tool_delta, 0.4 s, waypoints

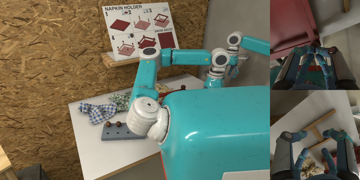R 524 430 912, 0 100 0, -79 0 -61, 51, tips 0 -32 123, 32 0 123, 0 32 123, -32 0 123. L 343 450 676, 0 100 -1, 69 1 72, 10, tips 0 12 123, 12 0 123, 0 -12 123, -12 0 123. Base. Camera 603, -2 49 87, 100 4 0

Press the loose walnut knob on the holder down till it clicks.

R500500500500500500499t500500500i500500500m500500500r500500500 L500500500500500500490t500497499i495500498m500507498r506500498 B500500500
